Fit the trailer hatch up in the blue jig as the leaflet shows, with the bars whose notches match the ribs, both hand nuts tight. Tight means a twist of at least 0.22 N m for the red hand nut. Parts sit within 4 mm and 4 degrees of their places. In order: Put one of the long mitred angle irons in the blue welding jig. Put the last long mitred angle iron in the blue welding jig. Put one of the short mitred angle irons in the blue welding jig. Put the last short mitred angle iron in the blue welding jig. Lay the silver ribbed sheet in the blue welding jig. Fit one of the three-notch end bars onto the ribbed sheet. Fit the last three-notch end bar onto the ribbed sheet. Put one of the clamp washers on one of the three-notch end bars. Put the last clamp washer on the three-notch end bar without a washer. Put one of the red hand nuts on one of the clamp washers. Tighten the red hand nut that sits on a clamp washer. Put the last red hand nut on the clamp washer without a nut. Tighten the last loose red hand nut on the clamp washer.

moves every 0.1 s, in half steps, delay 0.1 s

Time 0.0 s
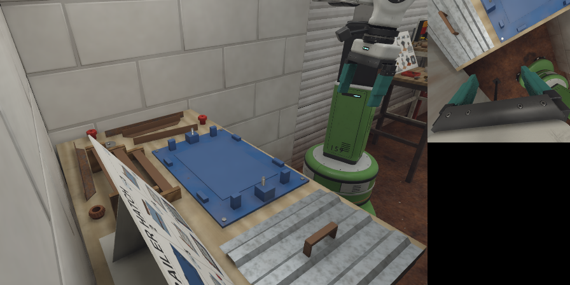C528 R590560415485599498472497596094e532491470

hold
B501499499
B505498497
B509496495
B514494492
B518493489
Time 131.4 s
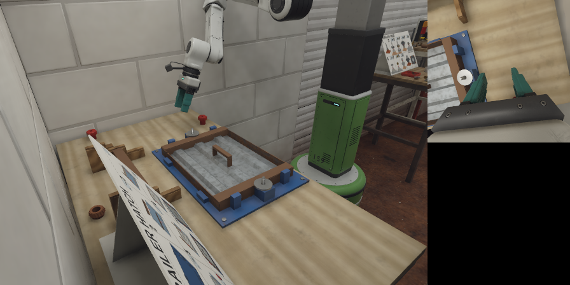C528 R467598510470594484456501590054e513490580

R535508554509526477500e525502518
R541510549509526477500e527514522
R545512545509526477500e527522522
R550516541507526476500e519514513
R550520535505524476500e508502504
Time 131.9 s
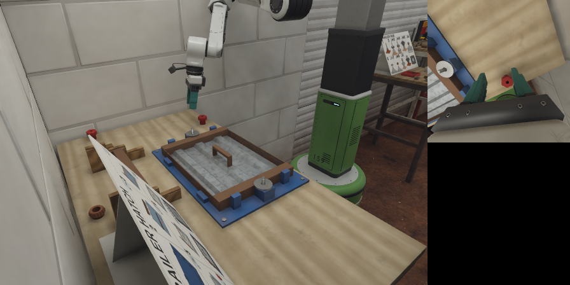C528 R479602523489599497480501598054e520493585

R544532529503520480500e508518506
R537542522503516484500e517548517
R521538511e515552515
R506524502e504532504
R500512500e498512500
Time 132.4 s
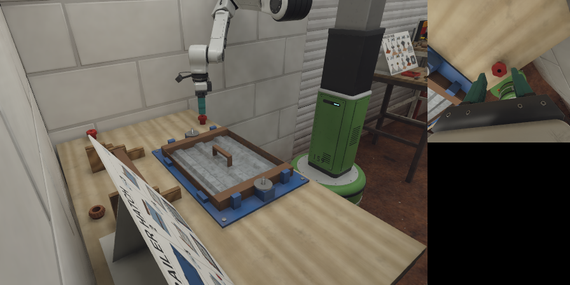C528 R486610527500600499491501600054e523502587

R500502500500502500500e500504500
hold
R500500500500500500500
hold
hold
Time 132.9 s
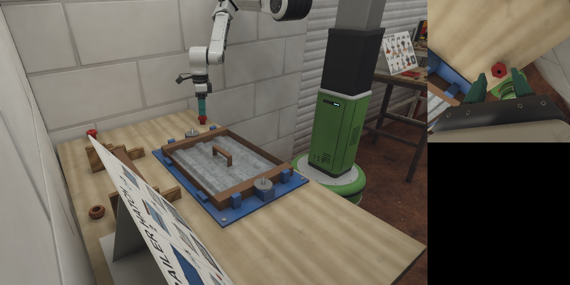C528 R486611527500600499492501600054e523502587

R500498500
hold
R500500500
R500504500
R500512500
R500522500e508538506
R500530500e517554509
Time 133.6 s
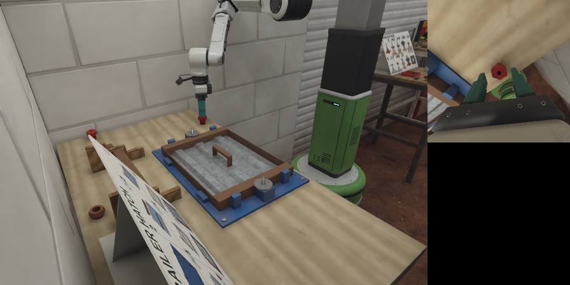C528 R486613527500600499492501600054e523506588

R502534502e514552505
R500532502e506538500
R500524500
R500514500
R502508500
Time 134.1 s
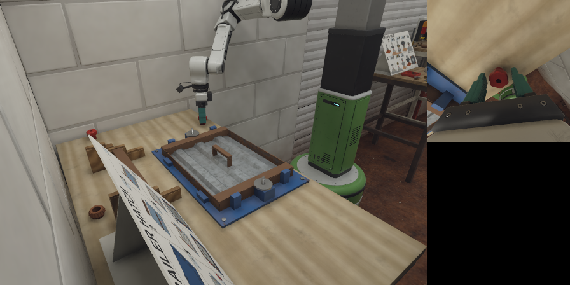C528 R486621527500600499492501600054e525515588

hold
hold
R500498500502500500460
R500498500502500500460
R500500498500500500460
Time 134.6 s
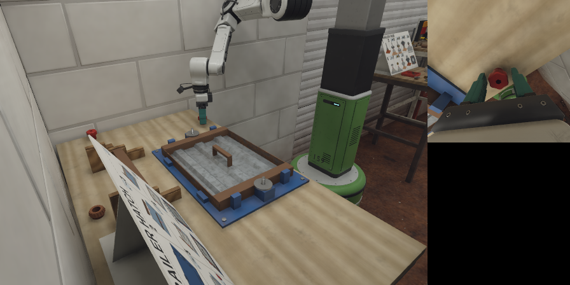C528 R486621527500600500492500600054e525515588

hold
R500500500500500500460
R500498500500500500460
R500498500500500500464
hold
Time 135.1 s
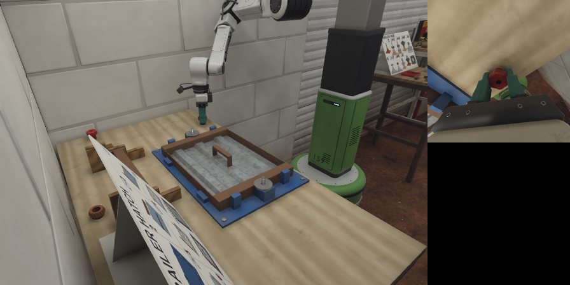C528 R486621527500600500492500600035e525515588

hold
R500500500
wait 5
R500490500
R500480500
R500466500
R500456500
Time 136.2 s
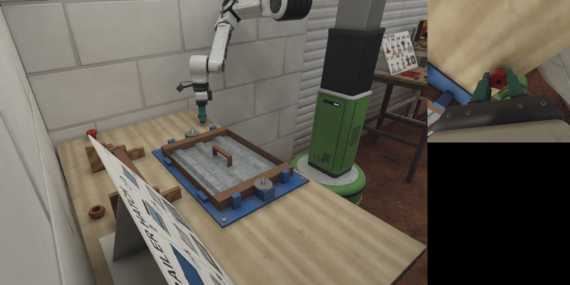C528 R486617527500600500492500600035e525512589

R502460500
R500474500
R500488500
hold
hold
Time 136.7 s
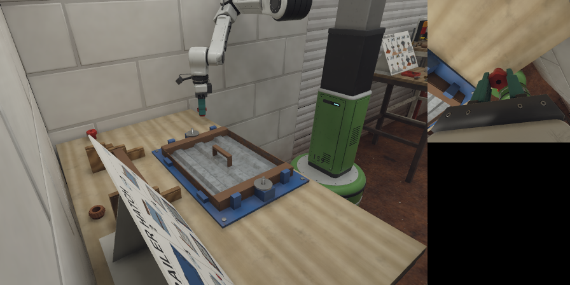C528 R486611527500600500492500600035e525507589

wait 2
R500484498
R498468492
R496450472
R493438449500496500500
R488442427500486500500
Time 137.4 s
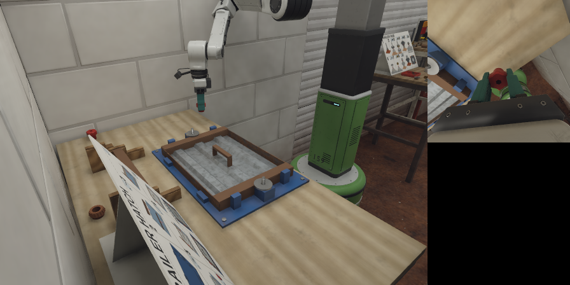C528 R485600519500600500489500599035e521500587

R487458411500476500500
R486472403500470500500
R486482401500468500500
R486494399498468500500
R486508401498470500500
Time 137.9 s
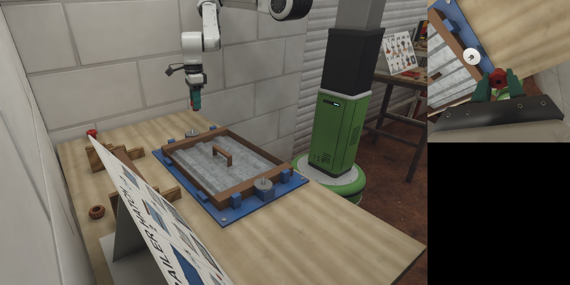C528 R481594496500600500465500594035e501498571

R487526415500474500500
R490540433500480500500
R494536462
R499524488498492500500
R500510500498470500500
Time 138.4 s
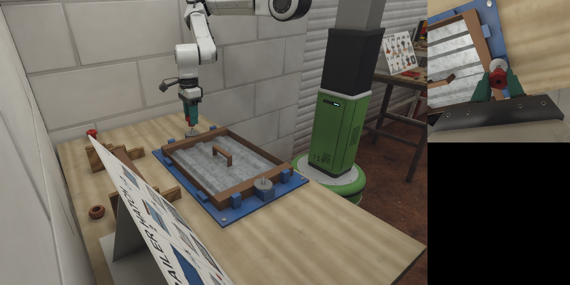C528 R479602481500600500450501587035e490507558

R498502502500450500500
R500498500500462500500
hold
hold
hold
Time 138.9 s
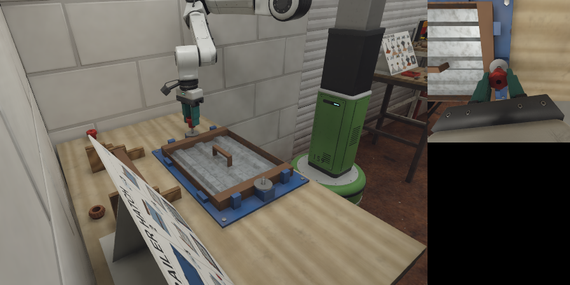C528 R479603481500600499431501572035e489504557

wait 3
R500500500502500500500
hold
R500504500504500498500
R502508502
R502512502502500498500
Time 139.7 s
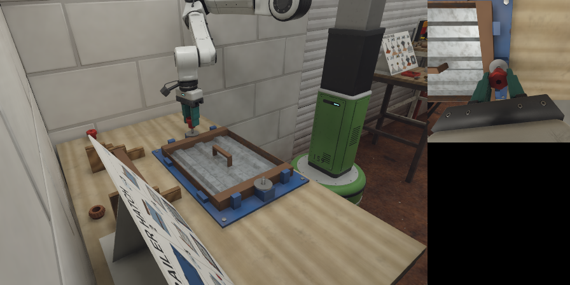C528 R479604481501600502431500572035e488504556

R502512502
R500514500
R500514500
R500514500
R500510500
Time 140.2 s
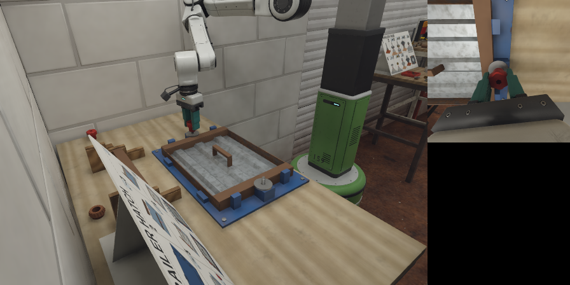C528 R479608481502600502431500572035e487507555

R500506500
R500504500
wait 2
R500504500500542504500
R498504500498586506500
R498504500498602504500
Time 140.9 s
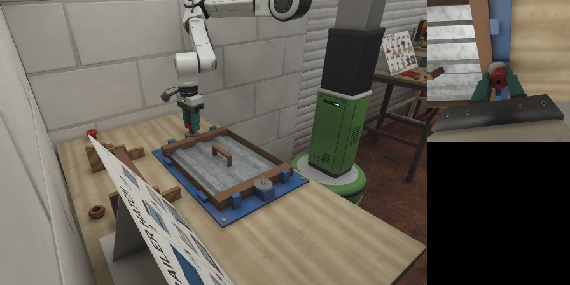C528 R479608481501600501447500585035e489512558

R498504500500604504500
R498504500500604502500
R498504500500604502500
R498504500500604502500
R500504500500606502500
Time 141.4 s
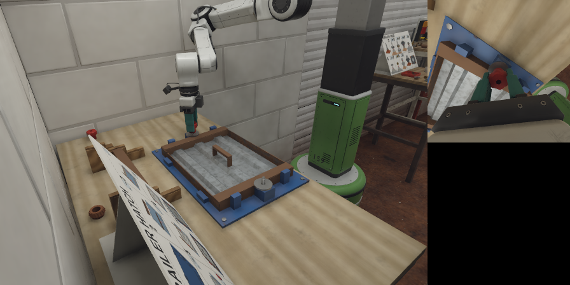C528 R479608481501600500538499592035e495526562

R500504500500606502500e522550507
R500504500500604502500
R500504500502604500500
R500504502502604500500
R500504502500604500500
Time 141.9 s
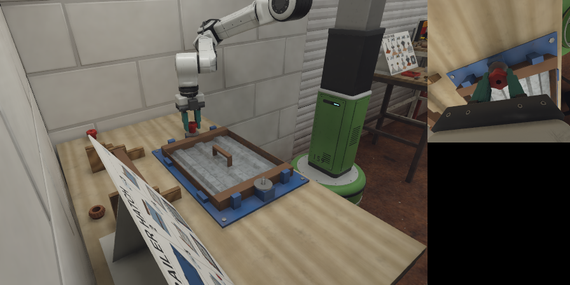C528 R479608481501600500599500512035e501540563

R500504502500604500500
R500504500502604500500
R500504500500606500500
R500504500500606500500
R500504500500604500500e523536491
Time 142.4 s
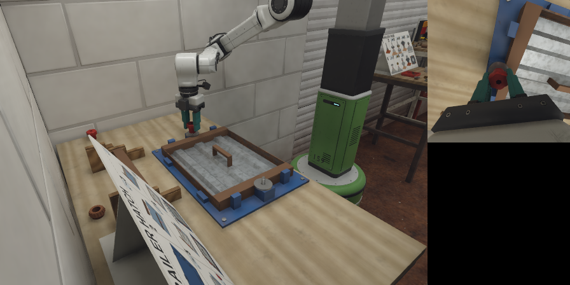C528 R479608481500600500573500432035e510555561

R500504500500604500500e514520495
R502504500500604500500e504506498
R502504500500604500500e500498502
R502504500500604500500e504506500
R500504500500604500500e504506500
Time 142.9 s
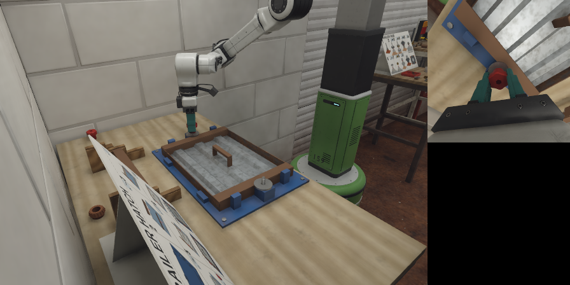C528 R479608481500600500477500403035e511557561

R500504500500598500500e502502500
R500504500500562500500e500498502
hold
R500504500500504500500
hold
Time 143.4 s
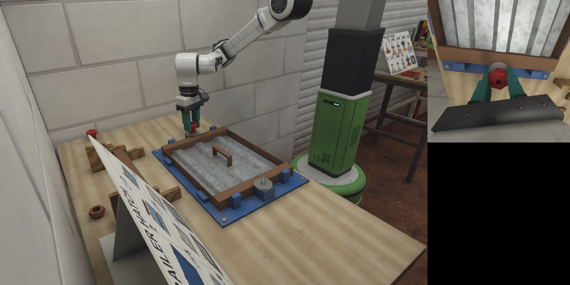C528 R479608481500600500436500423035e511557561

R500504500500502500514
hold
hold
hold
hold
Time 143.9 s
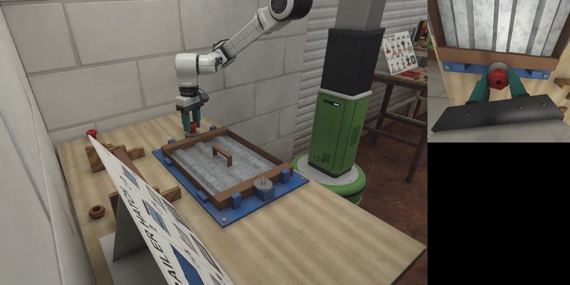C528 R479609481500600500435500424049e511558560

hold
R500498500500498500500
R502496500500488500500
R502494500500472500500
R500496500500442500500
R500498498500412500500e471450512
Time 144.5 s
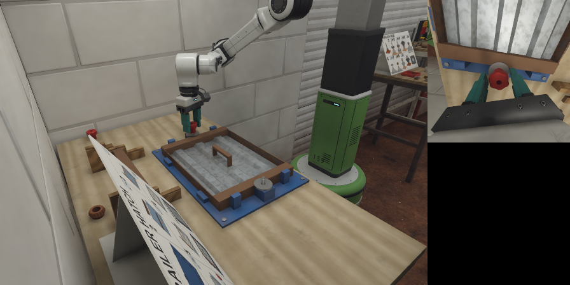C528 R479608481500600500448500415049e509554562

R500500500500398500500
R500500500500394500500
R502498500500394500500e470440506
R500498500500394500500
R500500500500394498500
